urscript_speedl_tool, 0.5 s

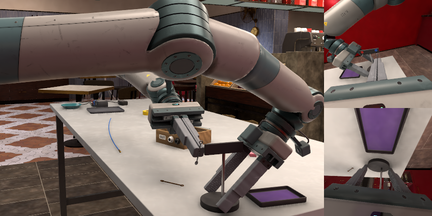R 115 284 668, -66 74 -10, 14 0 -99, 79. L 75 195 702, 29 37 -88, -95 0 -31, 1. Camera 304, 0 15 99, 100 0 0

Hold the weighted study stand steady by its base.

speedl(in_tool([0.000, 0.000, 0.000, 0.00, 0.00, 0.00]), a=5) # right
rq_move(127) # right
speedl(in_tool([0.001, -0.005, 0.027, 0.00, 0.00, 0.00]), a=5) # left
rq_move(255) # left
